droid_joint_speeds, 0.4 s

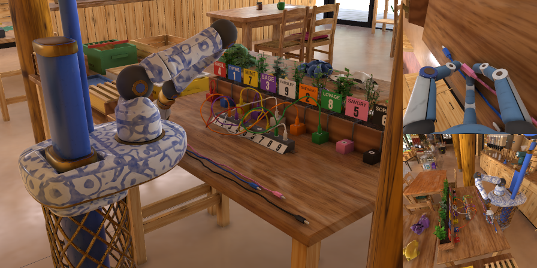R joints 10 67 53 132 18 -19 84, 301 372 840, -2 67 -74, 1 -74 -67, 22, tips 0 -29 147, 13 7 147, -11 7 147. Torso joints 577. Base. Camera -515 -1207 1505, 52 77 -38, 82 -57 -4

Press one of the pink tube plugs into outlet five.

[0.53, 0.67, 0.10, 0.02, -0.62, 0.02, -0.21, 0.86, 0.000, 0.000, 0.000, 0.005, -0.003, 0.001, 0.000, 0.000, 0.000, 0.001, 0.000, 0.000, 0.000]
